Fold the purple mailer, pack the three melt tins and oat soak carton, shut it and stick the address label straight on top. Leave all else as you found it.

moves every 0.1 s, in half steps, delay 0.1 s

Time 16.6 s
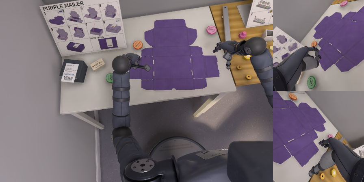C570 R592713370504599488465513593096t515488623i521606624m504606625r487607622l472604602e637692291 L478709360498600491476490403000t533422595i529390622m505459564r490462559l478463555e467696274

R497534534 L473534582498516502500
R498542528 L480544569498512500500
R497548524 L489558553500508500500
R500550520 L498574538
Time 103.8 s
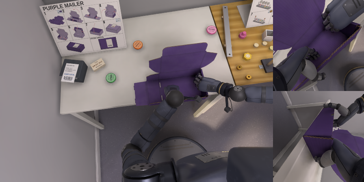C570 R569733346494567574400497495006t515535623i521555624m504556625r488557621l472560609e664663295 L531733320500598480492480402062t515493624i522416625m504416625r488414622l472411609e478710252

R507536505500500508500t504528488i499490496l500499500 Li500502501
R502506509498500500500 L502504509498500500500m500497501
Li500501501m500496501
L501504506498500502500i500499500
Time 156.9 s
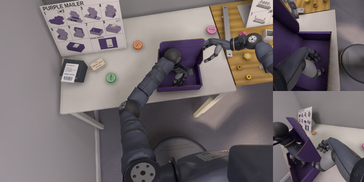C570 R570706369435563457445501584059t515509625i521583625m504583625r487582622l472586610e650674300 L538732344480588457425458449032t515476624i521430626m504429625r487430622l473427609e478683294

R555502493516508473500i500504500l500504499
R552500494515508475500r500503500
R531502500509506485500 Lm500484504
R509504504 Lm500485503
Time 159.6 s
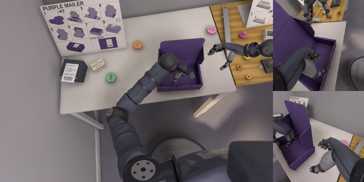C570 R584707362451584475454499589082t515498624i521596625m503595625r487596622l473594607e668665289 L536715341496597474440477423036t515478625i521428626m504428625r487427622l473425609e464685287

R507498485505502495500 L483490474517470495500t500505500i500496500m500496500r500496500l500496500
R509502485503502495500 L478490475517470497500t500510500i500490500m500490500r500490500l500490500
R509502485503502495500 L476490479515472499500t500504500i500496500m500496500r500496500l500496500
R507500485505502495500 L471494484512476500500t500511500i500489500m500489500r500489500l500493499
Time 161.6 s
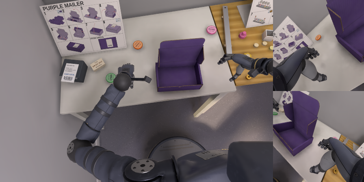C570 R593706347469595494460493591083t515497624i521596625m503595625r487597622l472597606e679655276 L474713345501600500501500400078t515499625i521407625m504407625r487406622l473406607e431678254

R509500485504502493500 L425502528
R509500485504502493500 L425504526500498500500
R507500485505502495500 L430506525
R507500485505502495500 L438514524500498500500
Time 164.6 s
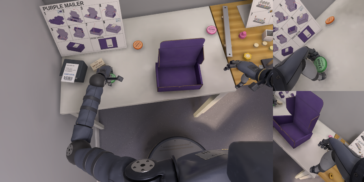C570 R599706338480598503463490592083t515497624i521596625m503595625r487597622l472597606e683650269 L443734355501600500504500400061t515493625i521418626m504418626r487418622l473421609e430678253

Lt500497500i500505500m500505500r500505500l500505500
Lt500496500i500501500m500505500r500505500l500505500
Lt500501500m500506500r500505500l500505500
Lt500496500i500503500m500501500r500504500l500499500
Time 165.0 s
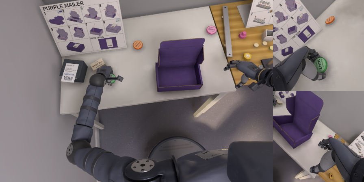C570 R599706338480598503463490592083t515497624i521596625m503595625r487597622l472597606e683650269 L443734355501600500504500400056t515492625i521421626m504423626r487423622l473427609e430678253

Lt500490499i500505499m500501499
Lt501484499i500507499m500501499
Lt501486499m500503499
L500494500t501486499i500510499m500507499r500503500l500502500
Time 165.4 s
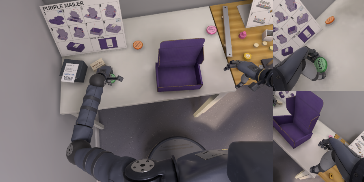C570 R598706338480598503463490592083t515497624i521596625m503595625r487597622l472597606e683650269 L443734355501600500504500400054t515490624i521421625m504422626r487427622l473426609e430678253

L502470498
L506442499i499510499
L515422495
L529418489
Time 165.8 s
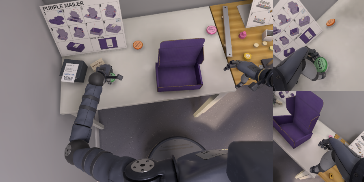C570 R598706338480598503463490592083t515497624i521596625m503595625r487597622l472597606e683650269 L444726355501600500504500400053t515491624i521422626m504424626r487430622l473428609e428675252

L542428482
L555444478
L571466473
L584484470500502500500
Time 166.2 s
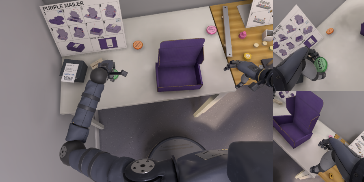C570 R599706338480598503463490592083t515497624i521596625m503595625r487597622l472597606e683650269 L452713352501600500504500400053t515491624i521422626m503424626r487430622l473428609e426672252

L590496467e511514506
L592498467500504500500
L592500467
L595502466t499486499
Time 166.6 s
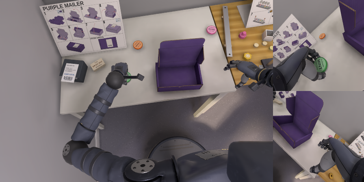C570 R599706338480598503463490592083t515497624i521596625m503595625r487597622l472597606e683650269 L471711345500600501502501400053t515491624i521422626m503424626r487430622l473428609e428676253

L594500468498502500500
L594500470498504500500
L593498476
L596498480500502500500
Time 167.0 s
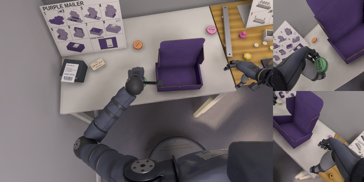C570 R599706338480598503463490592083t515497624i521596625m503595625r487597622l472597606e683650269 L494711338501600500500500400053t514491624i521422626m503424626r487430622l473428609e439685260

L596500489500504500500
L597500495
L598500499
L597500503500502500500
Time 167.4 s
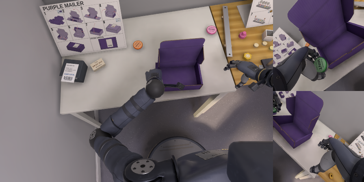C570 R598706338480598503463490592083t515497624i521596625m503595625r487597622l472597606e683650269 L514711336500600500499500400053t514491624i521422626m503424626r487430622l473428609e453692269

L596502511e574512547
L592504520500502500500e572506547
R498500500 L584508537
L578514550t501485499m501506498
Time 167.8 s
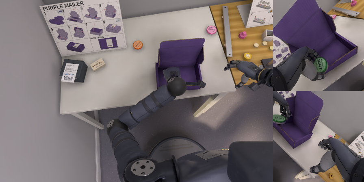C570 R599706338480598503463490592083t515497624i521596625m503595625r487597622l472597606e683650269 L534712339500600500497500400053t514491624i521422626m503424626r487430622l473428609e470694279

L573516555
L563522551
L542538535
L519556518
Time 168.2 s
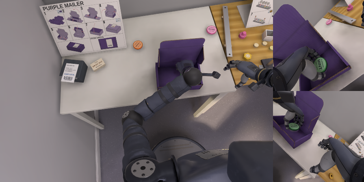C570 R598706338480598503463490593083t515497624i521596625m503595625r487597622l472597606e683650269 L549716350500600500497500400053t514491624i521422626m504424625r487430622l473428609e483693285

L503566507
L498566502t501489499i500507499m500505499e493514482
L498554500t500496500i500502500m500502500
L500536500t500501500i500499500m500499500r500499500l500499500
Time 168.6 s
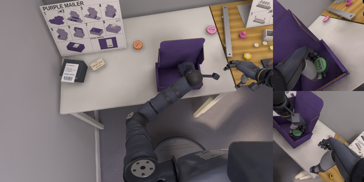C570 R598706338480598503463490592083t515497624i521596625m503595625r487597622l472597606e683651269 L550730352500600500497500400054t515491624i521422626m504424625r487430622l473428609e483696282

L500516500t500502500i500498500m500498500r500497500l500497500
Lt500503500i500497500m500496500r500496500l500496500
Lt500504500i500496500m500496500r500495500l500495500
Lt500506500i500491500m500489500r500484500l500484500
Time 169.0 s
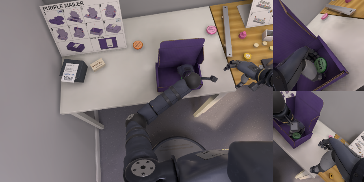C570 R598706338480598503463490592083t515497624i521596625m503595625r487597622l472597606e683650269 L550733352500600500497500400059t514494624i521420626m504420626r487427622l473425609e483696282

Lt500502500m500491500r500486500l500485499
Lt500499500r500488500
L500494500t501500500i500496500m500496500r500494500l500496499
L500462498
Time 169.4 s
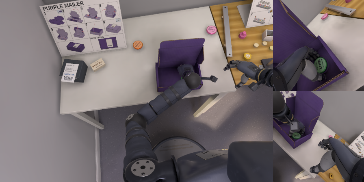C570 R598706338480598503463490592083t515497624i521596625m503595625r487597622l472597606e683650269 L550733352500600500497500400071t515497624i521411626m504411626r487411622l474412609e483696282

L498426498
L493414493
L483422484
L460448467e460492498
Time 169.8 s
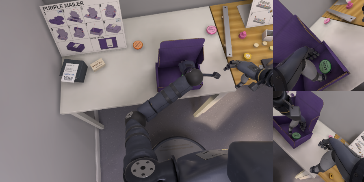C570 R598706338480598503463490592083t515497624i521596625m503595625r487597622l472597606e683650269 L549719351501600500497500400074t515498624i521409626m504409626r487409622l473407608e482694285

L438470451t500501500i500499500m500499500r500498500l500499500
L427484445
L425488448500502500500t500501500i500498500m500498500r500498500l500499499
L420492462498508500500
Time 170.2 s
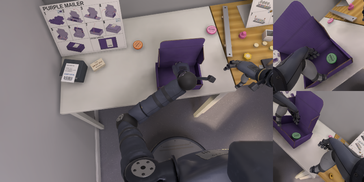C570 R598706338480598503463490592083t515497624i521596625m503595625r487597622l472597606e683650269 L539712342501600501497501400076t515499624i521408626m504408626r487408622l473406608e472694280

L415496475498512500500
L409498488500516500500
L407500496500518500500e407464455
L410500502500518500500
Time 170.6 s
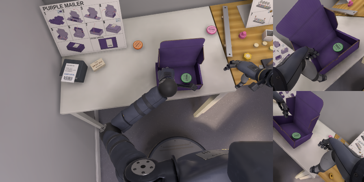C570 R598706338480598503463490592083t515497624i521596625m503595625r487597622l472597606e683651269 L518711336501600501487501401078t515499624i521407626m504407626r487407622l473409608e449690268

L414498511500516500500
L424498525500516500500
L433500542500516500500
L442500558500514500500
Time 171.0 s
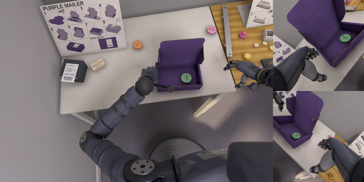C570 R598706338480598503463490592083t515497624i521596625m503595625r487597622l472597606e683651269 L502711338501600500476501403078t515499624i521407626m504407626r487407622l473409608e438683262

L449500569500512500500
L458500577500512500500
L463500582500514500500
L462500586500514500500
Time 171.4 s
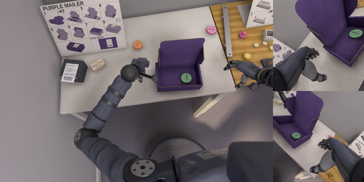C570 R598706338480598503463490592083t515497624i521596625m503595625r487597622l472597606e683651269 L490711355501600500465500406078t515499624i521407626m504407626r487407622l473409608e437678268

L462500588500512500500
L459500594502514500500
L462500598502516500500
L474502591502518500500
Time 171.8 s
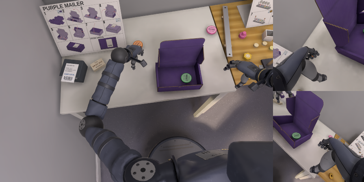C570 R598706338480598503463490592083t515497624i521596625m503595625r487597622l472597606e683651269 L481711374501600499455500410078t515499624i521407626m504407626r487407622l473409608e444673282

L493504576502518502500
L519506559502520502500
L538506544502522500500
L532504525500516500500
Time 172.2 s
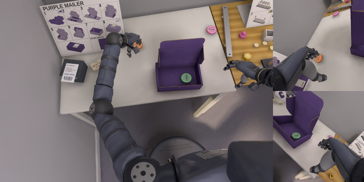C570 R598706338480598503463490592083t515497624i521596625m503595625r487597622l472597606e683651269 L482712390501600499443500418078t515499624i521407626m504407626r487407622l473409608e456668295

hold
hold
hold
L498500500
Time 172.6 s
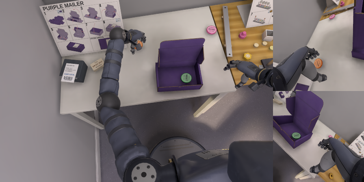C570 R598706338480598503463490592083t515497624i521596625m503595625r487597622l472597606e683651269 L485712392501600499439500421078t515499624i521407626m504407626r487407622l473409608e458667297

B501500500
R502500500 B510500500
B524500500
B537500500
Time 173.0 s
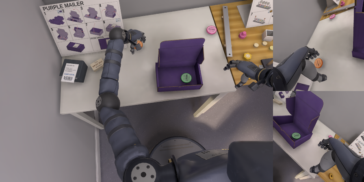C570 R598705340480598503463489592083t515497624i521596625m503595625r487597622l472597606e683650273 L485711394501600500439501421078t515499624i521407626m504407626r487407622l473409608e458667301

B540500500
B533500500
B517500500
hold
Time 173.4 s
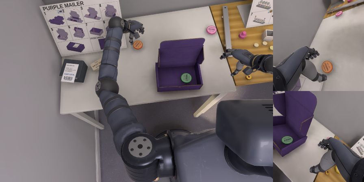C570 R596707356480598502463491593083t515497624i521596625m503595625r487597622l472597606e682650285 L483714410501600499439500421078t515499624i521407626m504407626r487407622l473409608e456667313

L502486480504500501500
hold
hold
hold
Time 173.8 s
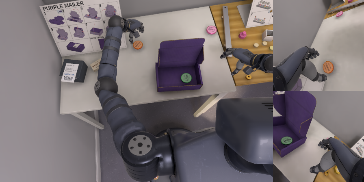C570 R597705353480598504463489592083t515497624i521596625m503595625r487597622l472597606e682650286 L483711407501600501439501421078t515499624i521407626m504407626r487407622l473409608e456667314

hold
hold
hold
hold
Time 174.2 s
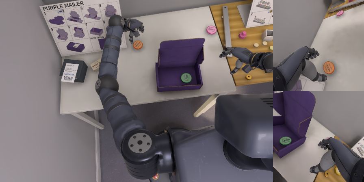C570 R596706356480598502463490592083t515497624i521596625m503595625r487597622l472597606e681650286 L483713410501600500439500421078t515499624i521407626m504407626r487407622l473409608e456667314

L500526502
L499556506i500499500l499497499
L500566502t500495501i500501500m500501500
L498558500t500497500i500502500m500503500r500502500l499501501
